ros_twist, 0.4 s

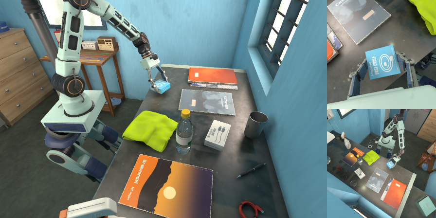R 439 231 55, 41 -29 -87, -57 -82 1, 87. Base. Camera 525 -654 614, -7 76 -64, 100 6 -3

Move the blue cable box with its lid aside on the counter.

twist: {linear: {x: 0.035, y: 0.201, z: 0.000}, angular: {x: 0.00, y: 0.00, z: 0.62}}
gripper: {position: 0.078}
cmd_vel: {linear: {x: 0.000, y: 0.000}, angular: {z: 0.000}}
